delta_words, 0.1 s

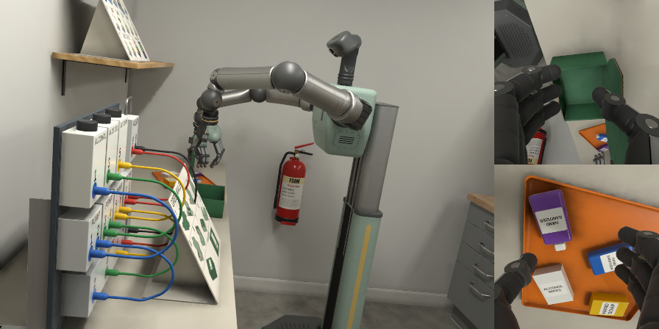R -202 509 2264, -1 100 0, 68 1 -73, 86, tips 0 -53 145, 23 51 146, 0 51 147, -23 51 147. L -104 354 1623, 3 98 18, -99 0 16, 34, tips 0 26 145, 23 -25 146, 0 -25 146, -23 -25 147. Base. Camera 1451, 3 21 98, 99 -13 0

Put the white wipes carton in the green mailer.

R right 1 up 1 near 2 open 1t500500500i500500500m500500500r500500500 L right 1 near 2 open 1t500500500i500500500m500500500r500500500 B504494508
